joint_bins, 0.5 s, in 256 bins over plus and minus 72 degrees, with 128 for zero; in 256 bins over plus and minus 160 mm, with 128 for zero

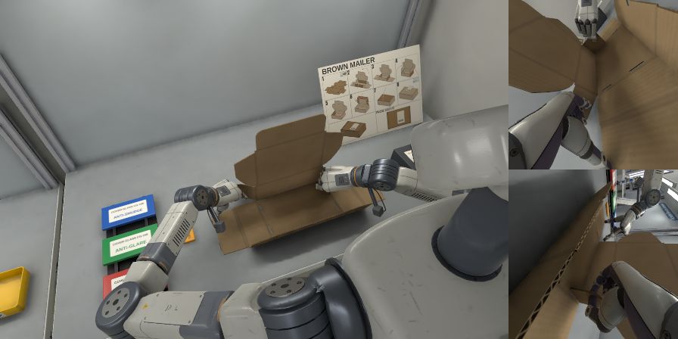R joints 23 41 -47 118 28 -48 -36, 524 -104 46, 69 -11 -72, 16 99 1, 0, tips 17 35 106, 20 48 106, 7 45 62, -10 43 56, -22 42 51. L joints 44 54 -59 94 89 -42 -56, 567 210 19, 28 -5 -96, -28 95 -13, 74, tips 11 17 121, 17 -101 125, 6 -43 75, -10 -40 66, -21 -38 60. Torso joints 670. Base. Camera -62 303 868, 65 -18 -74, -33 -94 -5

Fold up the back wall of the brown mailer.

128 128 128 128 128 128 128 0 128 128 128 128 128 128 128 128 128 128 128 128 128 128 128 137 119 123 118 123 122 163 169 130 124 129 128 125 127 128 128 128 128 128 128 128 128 128 128 128 128 128
